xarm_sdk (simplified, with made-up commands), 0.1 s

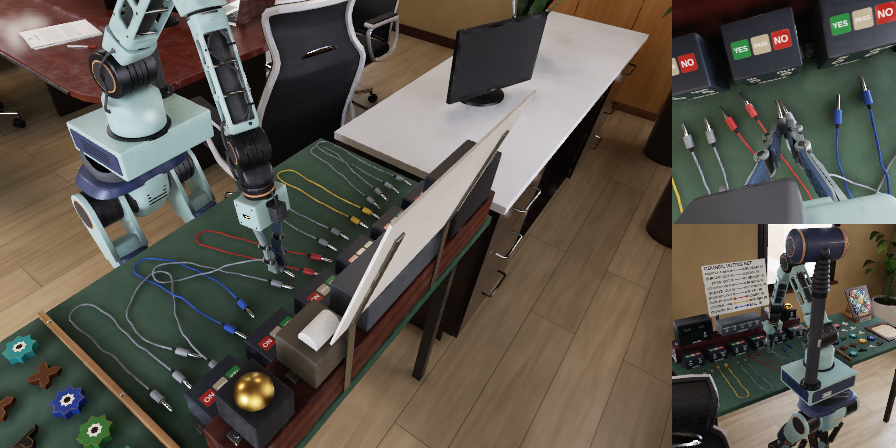R 493 -24 62, 18 0 -98, 3 -100 0, 12. Base. Camera 1016 -535 833, -43 60 -67, 79 61 3
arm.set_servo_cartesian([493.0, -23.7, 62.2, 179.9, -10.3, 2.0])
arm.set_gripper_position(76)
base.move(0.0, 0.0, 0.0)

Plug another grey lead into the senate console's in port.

arm.set_servo_cartesian([499.6, 3.4, 52.1, 180.2, -10.0, -0.8])
arm.set_gripper_position(0)
base.move(0.0, -0.1, 0.0)
